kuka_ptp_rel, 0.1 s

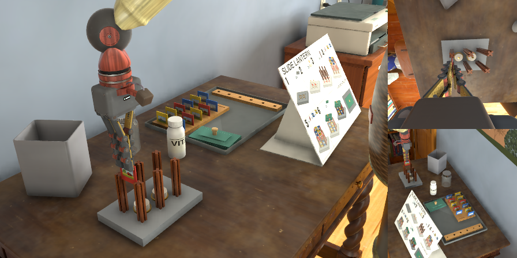R joints -27 58 20 49 0 53 49, 719 357 173, -1 0 -100, -37 -93 1, 2. Torso joints 399. Base. Camera 350 1041 629, 27 -85 -45, -96 -28 -3

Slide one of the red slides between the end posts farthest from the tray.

PTP_REL {A1 0.00, A2 0.66, A3 0.02, A4 -0.37, A5 0.00, A6 -0.31, A7 0.00}
GRIP(0.2)
